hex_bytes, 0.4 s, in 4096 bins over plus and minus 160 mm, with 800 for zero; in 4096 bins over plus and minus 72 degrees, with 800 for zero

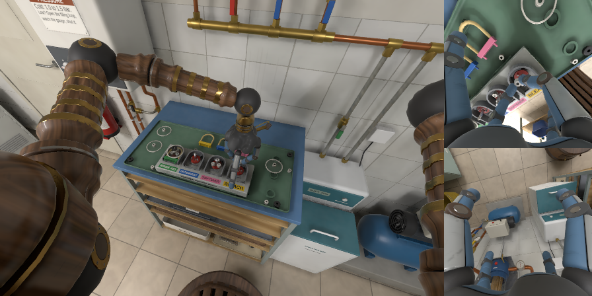R 820 451 153, 0 100 0, -25 0 97, 195, tips 0 -110 179, 109 0 179, 0 109 179, -109 0 179. L 74 609 470, 0 100 -1, 95 0 -31, 11, tips 0 15 178, 129 0 170, 0 -16 179, -130 0 170. Base. Camera 710, 0 75 66, 100 0 0

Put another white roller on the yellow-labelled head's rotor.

8008008008008008000008008008008008008008008008008008008008078078777FB8087F9FFF800800800800800800800800800800800800800800800
